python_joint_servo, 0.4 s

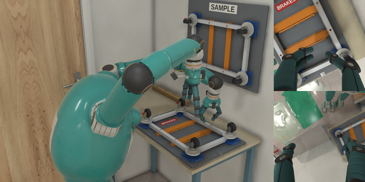R joints -4 140 51 101 139 -95 -46, 366 -243 1191, 0 0 -100, 0 100 0, 126, tips 0 -75 146, 12 74 147, -12 74 147. L joints 115 36 -93 71 -81 91 54, 561 99 936, -1 26 -96, 100 -5 -2, 31, tips 0 25 145, 12 -24 147, -12 -24 147. Torso joints 445. Base. Camera 54 -1304 1691, 9 92 -38, 99 -11 -3
right.servo_j([-0.069, 2.441, 0.882, 1.768, 2.422, -1.655, -0.802])
right.gripper.move(0.126)
right.move_thumb(0.000, -0.075, 0.146)
right.move_index(0.012, 0.074, 0.147)
right.move_middle(-0.012, 0.074, 0.147)
left.servo_j([2.006, 0.622, -1.629, 1.236, -1.418, 1.591, 0.944])
left.gripper.move(0.031)
left.move_thumb(0.000, 0.025, 0.145)
left.move_index(0.012, -0.024, 0.147)
left.move_middle(-0.012, -0.024, 0.147)
torso.move(0.445)
base.move(0.000, 0.000, 0.000)

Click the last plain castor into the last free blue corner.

left.servo_j([1.914, 0.638, -1.588, 1.035, -1.368, 1.507, 0.997])
left.gripper.move(0.032)
left.move_thumb(0.000, 0.025, 0.146)
